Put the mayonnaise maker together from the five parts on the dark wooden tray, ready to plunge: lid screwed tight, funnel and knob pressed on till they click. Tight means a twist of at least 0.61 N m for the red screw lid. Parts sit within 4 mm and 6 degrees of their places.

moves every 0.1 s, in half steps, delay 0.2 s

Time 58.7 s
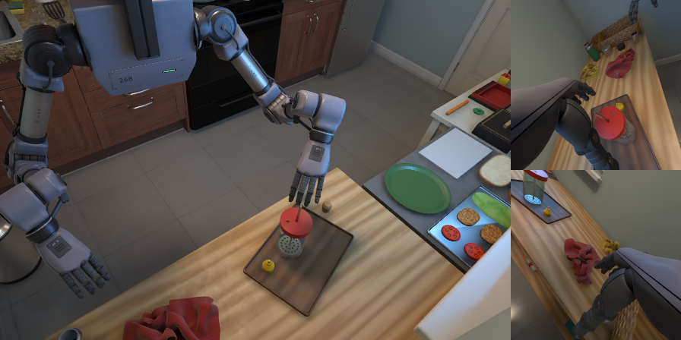C548 R417699345500600500586500449096t515488623i526605624m505606625r484606622l460602603e352686416 L552680409500600500532500595096t515519619i527387620m505387622r483387618l459391599e537678489

B480498570
B482498563
B485499552
B489499538
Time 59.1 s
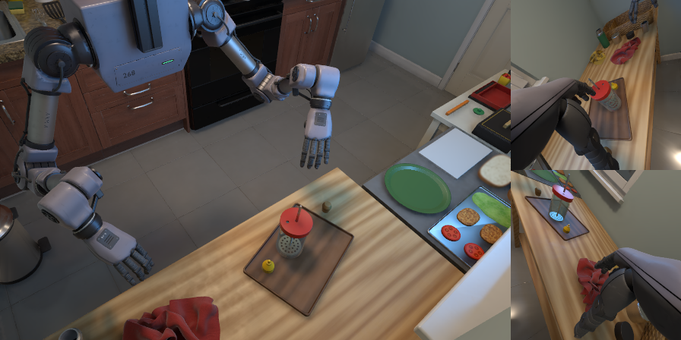C548 R438699351500600500594500466096t515488623i526605624m505606625r484606622l460602603e362686408 L558680440500600499513500599096t515519619i527387620m505387622r483387618l459391599e527678519

B494500523
hold
hold
L500500498
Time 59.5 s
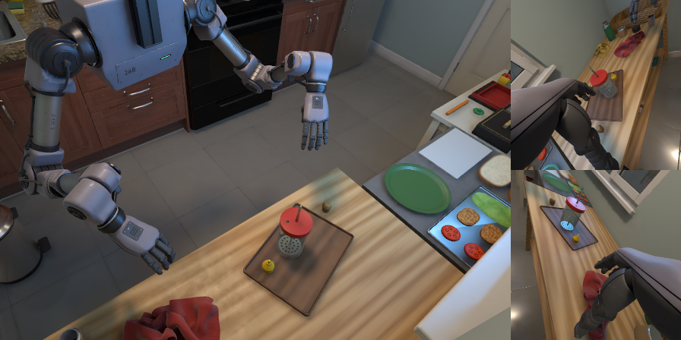C548 R450699358500600500598500478096t515488623i526605624m505606625r484606622l460602603e368686405 L559680460500600500501500600096t515519619i527387620m505387622r483387618l459391599e518678534

hold
hold
hold
R510502501510504497500 L512502486t500501499i500499499m500499499r500499499l500499499
R524508501522508495500 L524506467
